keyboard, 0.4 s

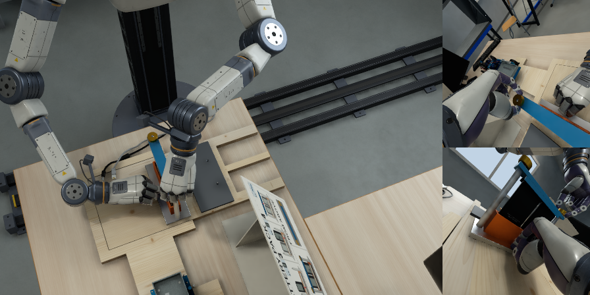R -153 1302 587, 66 75 7, 75 -66 9, 0, tips 21 44 80, 17 48 124, 6 44 74, -10 40 66, -23 39 60. L -92 1147 519, -1 100 0, 22 0 98, 6, tips 4 -31 124, 25 -59 125, 6 -45 70, -10 -42 62, -22 -41 56. Camera 1340, 2 87 49, 100 -2 0

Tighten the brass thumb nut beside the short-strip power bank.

L> x2 thumb -13 20 5 index 11 -17 7
